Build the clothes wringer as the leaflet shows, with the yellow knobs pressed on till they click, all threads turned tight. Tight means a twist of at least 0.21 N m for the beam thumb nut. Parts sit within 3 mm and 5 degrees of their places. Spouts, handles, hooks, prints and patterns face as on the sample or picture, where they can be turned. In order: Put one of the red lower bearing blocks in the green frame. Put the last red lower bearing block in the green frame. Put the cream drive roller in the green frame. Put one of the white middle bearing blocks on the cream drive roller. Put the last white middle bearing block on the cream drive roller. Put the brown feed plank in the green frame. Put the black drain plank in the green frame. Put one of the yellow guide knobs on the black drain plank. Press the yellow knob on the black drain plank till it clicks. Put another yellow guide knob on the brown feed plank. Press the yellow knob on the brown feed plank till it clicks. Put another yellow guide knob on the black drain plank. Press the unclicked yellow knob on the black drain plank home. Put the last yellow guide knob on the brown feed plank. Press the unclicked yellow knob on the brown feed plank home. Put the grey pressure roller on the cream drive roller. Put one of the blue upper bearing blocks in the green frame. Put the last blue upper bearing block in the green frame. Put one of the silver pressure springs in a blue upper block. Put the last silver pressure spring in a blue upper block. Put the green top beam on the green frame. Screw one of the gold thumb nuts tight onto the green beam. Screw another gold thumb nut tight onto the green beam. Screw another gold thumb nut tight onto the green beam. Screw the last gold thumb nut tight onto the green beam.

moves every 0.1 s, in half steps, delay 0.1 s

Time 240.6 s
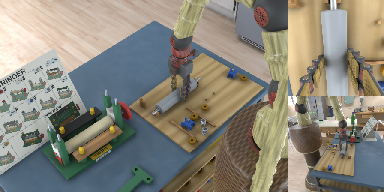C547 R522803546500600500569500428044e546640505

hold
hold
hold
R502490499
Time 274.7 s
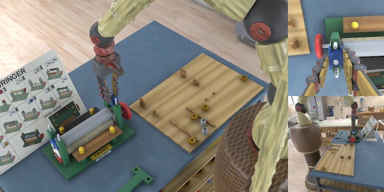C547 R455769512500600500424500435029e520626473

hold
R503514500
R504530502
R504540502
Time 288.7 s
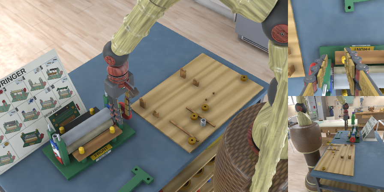C547 R473772489499600500426499433034e530618462

R619532530500498497500
R619534533
R619534533
R619532533502498499500
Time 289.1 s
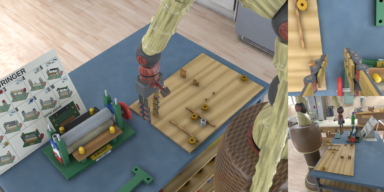C547 R498780496500600500426499432034e539618469

R620532531
R620532531
R618534531
R609530530500498500500
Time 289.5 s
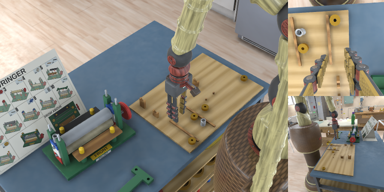C547 R520786502499600500427499432034e546619476

R597526527
R575520519
R550512514
R525506506
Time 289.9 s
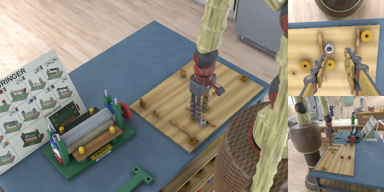C547 R540792507499600499428499431034e556623485

hold
hold
R500496500
R502498499
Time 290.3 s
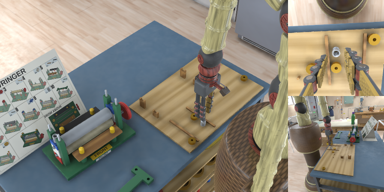C547 R543793508499600500428499431034e557623486

R502512499
R502528499
R502538499
R501536502
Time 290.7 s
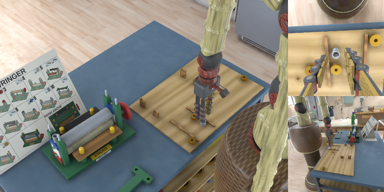C547 R543797508500600500428500431034e556626488

R502528499
R502518499
hold
R503500497
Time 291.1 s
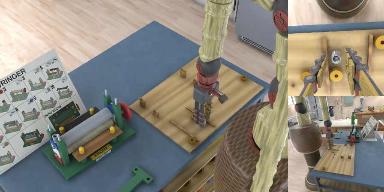C547 R543803509500600500428500431034e553632492

Re510508474
Re508508475
hold
hold
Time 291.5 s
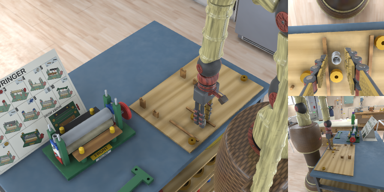C547 R543804508500600500428500431034e555633490

R500498500500500500480
hold
hold
hold
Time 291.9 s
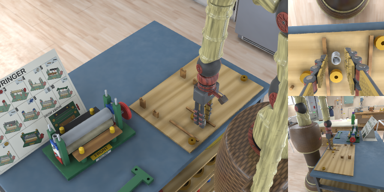C547 R543804508500600500428500431034e554633490

hold
hold
hold
hold
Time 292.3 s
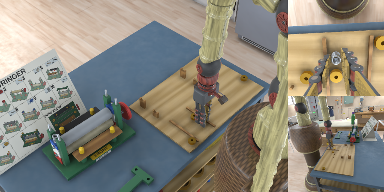C547 R543804508500600500428500431019e554633490

hold
hold
R502494499e502502490
R502482499
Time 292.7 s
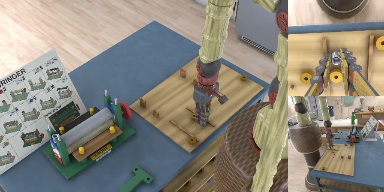C547 R543804508500600500428500431018e554633490

R499468498
R480446501
R459434500
R434428501
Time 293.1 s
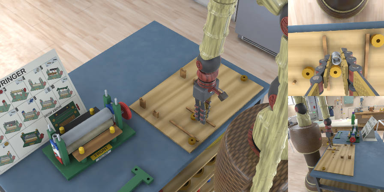C547 R542798508500600500428500431018e556628485

R417434502500502500500
R406438504
R401442505498502501500
R400444504498502501500
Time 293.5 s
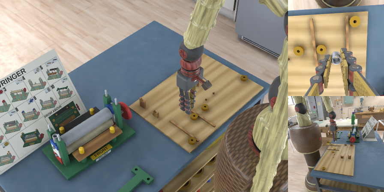C547 R522782509500600501427501432018e551618474

R401444505498502501500
R403444504498502501500
R403444504498502501500
R403444504
